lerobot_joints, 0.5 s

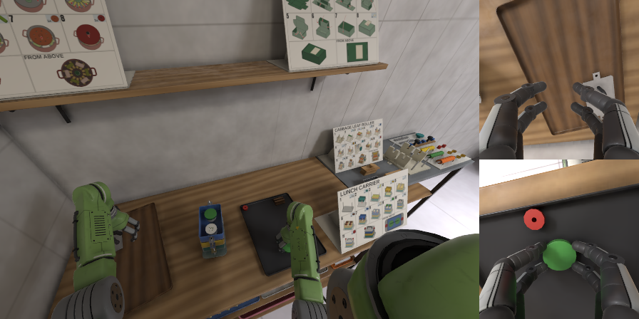R joints 27 -19 41 75 139 120 32, 391 -356 870, 0 0 -100, 17 99 0, 38, tips 19 -26 146, 18 28 146, -18 28 146, -18 -27 146. L joints 10 15 48 40 133 130 24, 589 289 1000, 0 0 -100, 15 99 0, 40, tips 18 28 146, 18 -28 146, -18 -28 147, -18 28 147. Torso joints 836. Base. Camera 114 -28 1693, 72 -25 -65, -32 -95 0
{"right_j1.pos": 27.1, "right_j2.pos": -19.5, "right_j3.pos": 41.3, "right_j4.pos": 75.1, "right_j5.pos": 139.4, "right_j6.pos": 119.5, "right_j7.pos": 31.9, "right_grip.pos": 30, "right_thumb_x.pos": 18.9, "right_thumb_y.pos": -26.1, "right_thumb_z.pos": 146.5, "right_index_x.pos": 18.4, "right_index_y.pos": 27.9, "right_index_z.pos": 146.4, "right_middle_x.pos": -18.4, "right_middle_y.pos": 27.9, "right_middle_z.pos": 146.4, "right_ring_x.pos": -18.4, "right_ring_y.pos": -26.8, "right_ring_z.pos": 146.4, "left_j1.pos": 10.3, "left_j2.pos": 14.9, "left_j3.pos": 48.5, "left_j4.pos": 40.1, "left_j5.pos": 133.2, "left_j6.pos": 130.0, "left_j7.pos": 23.9, "left_grip.pos": 31, "left_thumb_x.pos": 18.4, "left_thumb_y.pos": 28.1, "left_thumb_z.pos": 146.4, "left_index_x.pos": 18.4, "left_index_y.pos": -27.6, "left_index_z.pos": 146.5, "left_middle_x.pos": -18.4, "left_middle_y.pos": -27.7, "left_middle_z.pos": 146.6, "left_ring_x.pos": -18.4, "left_ring_y.pos": 27.9, "left_ring_z.pos": 146.5, "t1.pos": 836.3, "forward.pos": 0.0, "left.pos": 0.0, "turn_left.pos": 0.0}

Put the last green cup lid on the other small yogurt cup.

{"right_j1.pos": 23.2, "right_j2.pos": -24.1, "right_j3.pos": 52.8, "right_j4.pos": 78.2, "right_j5.pos": 128.9, "right_j6.pos": 136.0, "right_j7.pos": 25.4, "right_grip.pos": 18, "right_thumb_x.pos": 18.6, "right_thumb_y.pos": -18.2, "right_thumb_z.pos": 144.0, "right_index_x.pos": 18.4, "right_index_y.pos": 15.6, "right_index_z.pos": 143.2, "right_middle_x.pos": -18.4, "right_middle_y.pos": 15.5, "right_middle_z.pos": 143.2, "right_ring_x.pos": -18.4, "right_ring_y.pos": -15.8, "right_ring_z.pos": 143.3, "left_j1.pos": 10.3, "left_j2.pos": 14.9, "left_j3.pos": 48.4, "left_j4.pos": 40.1, "left_j5.pos": 133.2, "left_j6.pos": 130.0, "left_j7.pos": 23.9, "left_grip.pos": 32, "left_thumb_x.pos": 18.4, "left_thumb_y.pos": 28.3, "left_thumb_z.pos": 146.4, "left_index_x.pos": 18.4, "left_index_y.pos": -27.9, "left_index_z.pos": 146.6, "left_middle_x.pos": -18.4, "left_middle_y.pos": -28.0, "left_middle_z.pos": 146.7, "left_ring_x.pos": -18.4, "left_ring_y.pos": 28.4, "left_ring_z.pos": 146.7, "t1.pos": 836.4, "forward.pos": -0.1, "left.pos": 0.0, "turn_left.pos": 0.0}
